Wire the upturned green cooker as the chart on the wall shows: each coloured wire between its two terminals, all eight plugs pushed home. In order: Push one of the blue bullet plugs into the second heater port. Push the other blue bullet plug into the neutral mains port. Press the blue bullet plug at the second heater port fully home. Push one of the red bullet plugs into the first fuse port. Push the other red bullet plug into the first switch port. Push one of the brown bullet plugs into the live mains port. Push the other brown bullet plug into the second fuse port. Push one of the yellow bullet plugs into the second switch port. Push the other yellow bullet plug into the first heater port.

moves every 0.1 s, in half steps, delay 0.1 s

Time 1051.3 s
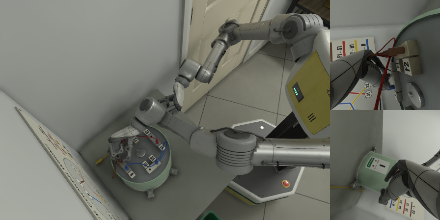C564 R491735363413538470533500405013t516530622i518572624m507547580r489543571e582726466 L455722305492555417600507495000t518460623i520439624m507451567r489453560e547657294

Lt501492497i500507497
Lt501491496i501508496
Lt502489495i502510495
Lt502488495i502511494
Lt502487495i502512494
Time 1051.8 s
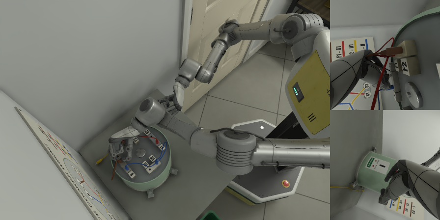C564 R491735363413538470533500405013t516530622i518572624m507547580r489543571e582726466 L455723305492555417600507495000t518460622i519439624m507451567r489453560e547657294

Lt502486494i502513493
Lt502486494
Lt502486494
hold
hold
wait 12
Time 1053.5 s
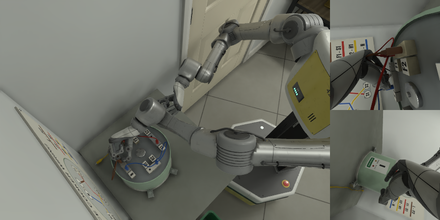C564 R491735363413538470533500405013t516530622i518572624m507547580r489543571e582726466 L455723305492555417600507495000t518460622i519439624m507451567r489453560e547657294

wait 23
Lt502486495
hold
hold
hold
Lt502486494
hold
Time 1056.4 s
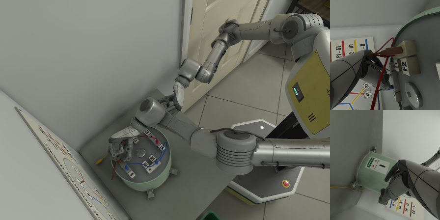C564 R491735363413538470533500405013t516530622i518572624m507547580r489543571e582726466 L455723305492555417600507495000t518460623i519439624m507451567r489453560e547657294

hold
L503496499t502487494
L503492499t501488495i502511494
Lt501491497i502509496
L503492497t501495498i501505498
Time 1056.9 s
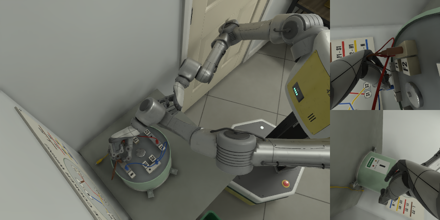C564 R491735363413538470533500405013t516530622i518572624m507547580r489543571e582726466 L455722305492555417600507495000t518460622i519439624m507451567r489453560e547657294

Lt501496498i501504498m500500501r500500501
L503496499m500500502r500501502
Lm500501503
Lr500501502
L505498498t501496499i500503499m500501502
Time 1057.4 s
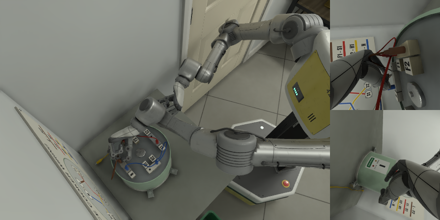C564 R491735363413538470533500405013t516530622i518572624m507547580r489543571e582726466 L454722305492555417600507495000t518461622i519439624m507452570r489454562e547657293

L510498495
L515496493m500500501r500500501
L520496492
L522496491e502484490
L522500491
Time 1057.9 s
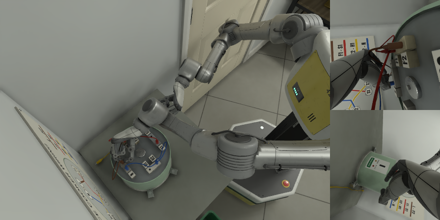C564 R491735363413538470533500405013t516530622i518572624m507547580r489543571e582726466 L458722303491555417600508495000t518460622i519439624m507453571r489455564e547653290

L522502491
L516500491
L510500495
hold
hold
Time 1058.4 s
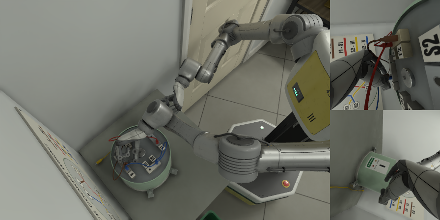C564 R491735363413538470533500405013t516530622i518572624m507547580r489543571e582726466 L461722302492555417600507495000t518460622i519439624m507453571r489455564e548652288

hold
L504498495
L503498492
L503498492
L503498492
L503498492
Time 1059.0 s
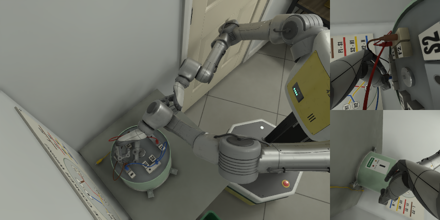C564 R491735363413538470533500405013t516530622i518572624m507547580r489543571e582726466 L461722301492555417600507495000t518460622i519439624m507453571r489455564e548652287

L502498490
L502498490t501495498i501505497
L502498490m500499499r500500499
Lt501494498i501506497m500499498r500499498
L503498491t501493498i501507497m500499498r500499497
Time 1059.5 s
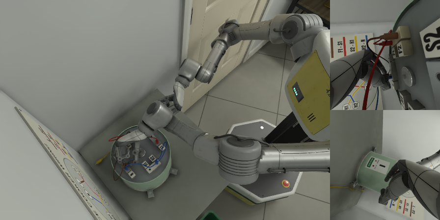C564 R491735363413538470533500405013t516530622i518572624m507547580r489543571e582726466 L461722301492555417600507495000t518461622i519439623m507452571r489455563e548651286

Lt501492497m500500498
Lt501492497
Lt501492497
hold
hold
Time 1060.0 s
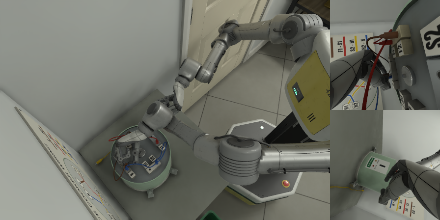C564 R491735363413538470533500405013t516530622i518572624m507547580r489543571e582726466 L461722300492555417600507495000t518460622i519439623m507452568r489454561e548651286

hold
Lt501494498i501505498
Lt501495499
Li501504499
Lt500496499m500500501r500500501
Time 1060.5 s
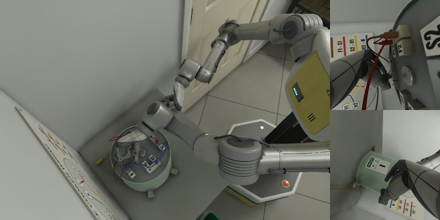C564 R491735363413538470533500405013t516530622i518572624m507547580r489543571e582726466 L461722300492555417600507495000t518460622i519439623m507452568r489454561e548651286

Li500503499m500500502r500501502
L501500492m500500503
Lr500501502
Lm500501502
L503498491r500500502
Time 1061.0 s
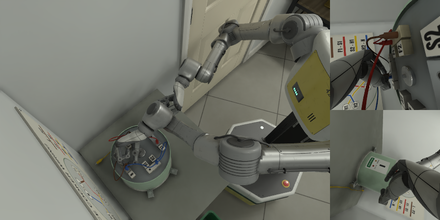C564 R491735363413538470533500405013t516530622i518572624m507547580r489543571e582726466 L461722300492555417600507495000t518460622i519439623m507453572r489455563e548652286

Li500502500
L502498488
Lt500497499m499500501
hold
L502498488
hold
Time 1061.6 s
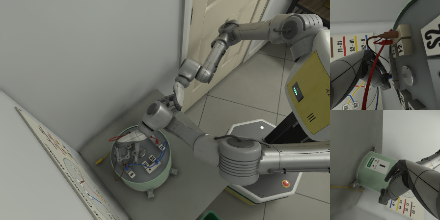C564 R491735363413538470533500405013t516530622i518572624m507547580r489543571e582726466 L461722300492555417600507495000t518460622i519439623m507453573r489455565e548651286

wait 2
L504500489t500498500m500500501r500501501
Li500502500m500500502
L507498488t500499500r500501502
Li500502500m500500502
L504500489m500500502r500500502
hold
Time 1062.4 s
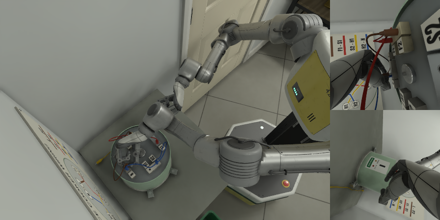C564 R491735363413538470533500405013t516530622i518572624m507547580r489543571e582726466 L462722299492555417600507495000t518461622i519437625m507454575r489456567e548651285

Lm500499502
Lr500500501
hold
Lm500500501
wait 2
Lt501490497i502511495
L503498499t503477490i505523486m500500498r500500499
L502498501t505467482i508532476m500500497r500500497
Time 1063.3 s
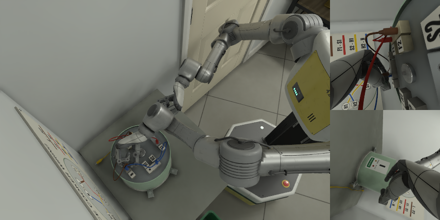C564 R491735363413538470533500405013t516530622i518572624m507547580r489543571e582726466 L462723299492555417600507495000t518460622i519438624m507453577r489456568e548651285

L503496503t503473487i506528481m500500497
L504494506t502479491i505523486m500500497r500500497
L504492508t501485495i504519489m500500497r500499497
L500492511t501484495m500500497
L494494511t501484494m500500497r500499497
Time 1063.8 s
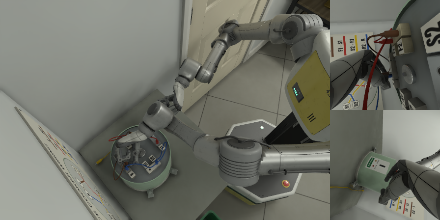C564 R491735363413538470533500405013t516530622i518572624m507547580r489543571e582726466 L462722301492555417600507495000t518459621i519438624m507453572r489455564e548651286

L485494507t501483494m500500497r500499497
L479496505t501483493m500499498
L480498503t501483493r500499499
L485498501t501483493m500498499
L491498501t501484494i504520488m500499499
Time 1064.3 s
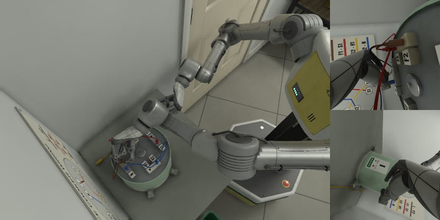C564 R491735363413538470533500405013t516530622i518572624m507547580r489543571e582726466 L456721303492555417600507495000t518459621i519438624m507452568r489454560e547655291

L496498501t501484494
L498496499t501484494
Lt501484494
Lt501484494
Lt501484494
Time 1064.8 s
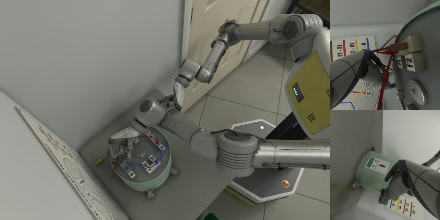C564 R491735363413538470533500405013t516530622i518572624m507547580r489543571e582726466 L455721303492555417600507495000t518459622i520438624m507451568r489453560e547656292

Lt501484494
L505500498t501484494
L506504496499500497500t501484494
L506504496t501484494
L504502499t501484494
L503502499t501484494
L503504499t501484494
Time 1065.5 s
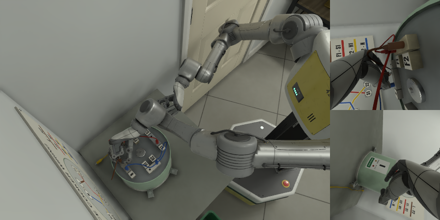C564 R491735363413538470533500405013t516530622i518572624m507547580r489543571e582726466 L455722303493555417600506495000t518459622i520438624m507451568r489453560e547656292

Lt501484494
L505502498t502484494
L503504497t502480492i504523485
L503504499t503476489i505527481
Lt503473487i506529478
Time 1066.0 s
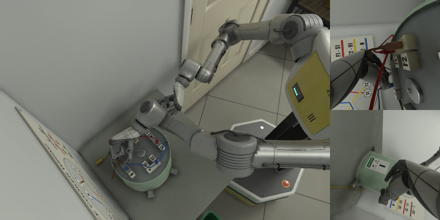C564 R491735363413538470533500405013t516530622i518572624m507547580r489543571e582726466 L455723303492555417600506495000t518459622i519438624m507451568r489453560e547657292

Lt504470484i508532475
L504502499t504467482i508534472
Lt504466481i509535470
Lt504469484i509534472
L503502499t503475488i508531477
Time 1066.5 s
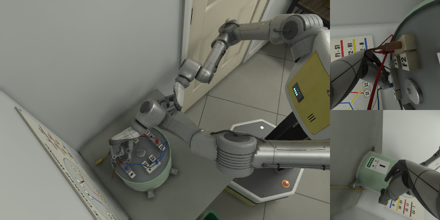C564 R491735363413538470533500405013t516530622i518572624m507547580r489543571e582726466 L455723303493555417600506495000t519457620i519437624m507451568r489453560e547657292

L502504501t502479492i506528481
L504506501t502481494i506526484
Lt501483494i505524485
L504506499t501483494i505523486
L503508499t501484494i505522486
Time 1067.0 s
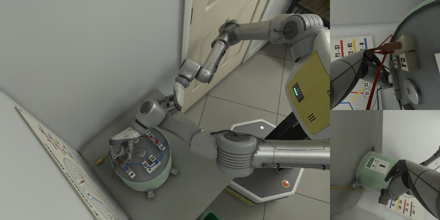C564 R491735363413538470533500405013t516530622i518572624m507547580r489543571e582726466 L455723303492555417600506495000t518458621i519437624m507451568r489453560e547658292

Lt501484494i504522487
Lt501485494i504521487
Lt501485495i504521488
Lt501485495
Lt501485495i503520488
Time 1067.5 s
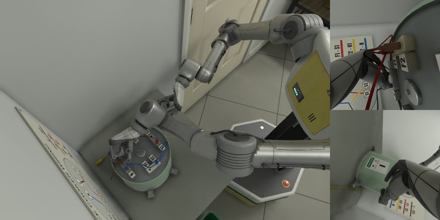C564 R491735363413538470533500405013t516530622i518572624m507547580r489543571e582726466 L455724303492555417600506495000t518459622i520438624m507451568r489453560e547658292

Lt501485495
L504508499t501485495e498506512
Lt501485495
Lt501485495
Lt501485494
